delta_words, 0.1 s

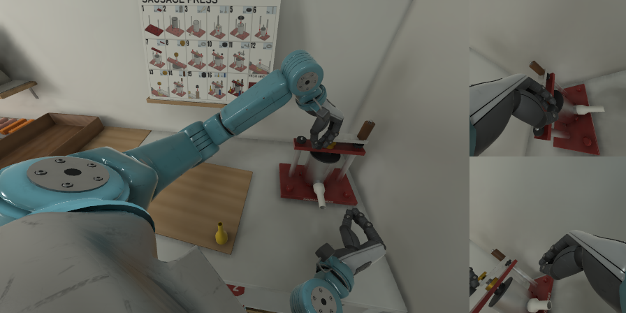R 280 402 236, 21 6 98, 98 1 -21, 0, tips 14 42 123, 22 50 125, 4 50 125. L 237 325 414, 1 100 -3, -92 0 -40, 13, tips 15 -32 124, 24 -59 126, 6 -60 125. Base. Head 47 42. Camera 553, 0 67 74, 100 0 0

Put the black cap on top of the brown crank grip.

R right 0 tipaway 0 open 1t501502499i500498500m500499499 L right 46 up 33 away 13 ccw 1 close 13t502482494i498511496m500509496 B500500500
